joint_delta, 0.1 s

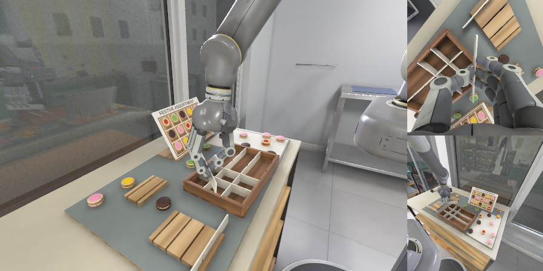R joints -50 29 -11 118 14 33 -45, 431 344 127, 4 15 -99, 55 83 14, 0, tips 0 -12 175, 30 9 178, 0 9 177, -30 9 177. Torso joints 881. Base. Camera 123 677 414, 64 -65 -41, -72 -69 -1

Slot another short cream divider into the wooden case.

R580481543528484504376500t500519490i500490496m500491496r500490496 B500500500
